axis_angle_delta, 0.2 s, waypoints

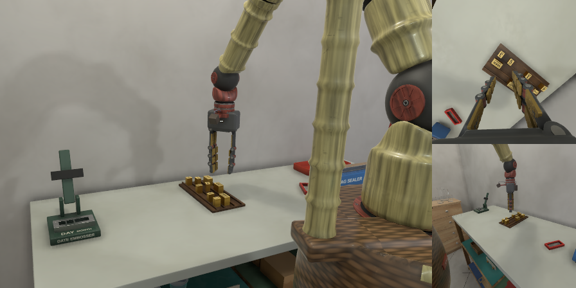R 608 230 920, 0 0 -100, 47 88 0, 42. Camera -480 420 1281, 96 -15 -25, -14 -99 3

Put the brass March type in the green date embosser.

position: -1.7 -0.4 -0.8; rotation: 0.00 0.00 -1.00 16.5
